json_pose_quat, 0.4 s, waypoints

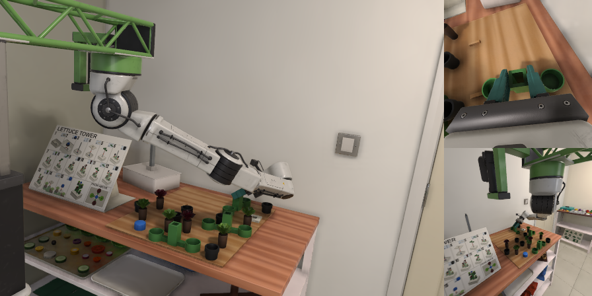R 841 -218 74, 11 78 -62, 99 -15 0, 35. Base. Camera -458 -707 570, 89 40 -21, 43 -90 10
{"arm": {"position": [0.841, -0.218, 0.074], "rotation": [0.287, -0.681, -0.587, -0.330], "gripper": 0.035}, "base": [0.000, 0.000, 0.000]}

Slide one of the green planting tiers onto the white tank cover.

{"arm": {"position": [0.842, -0.218, 0.082], "rotation": [0.285, -0.684, -0.584, -0.331], "gripper": 0.027}, "base": [0.000, 0.000, -0.001]}
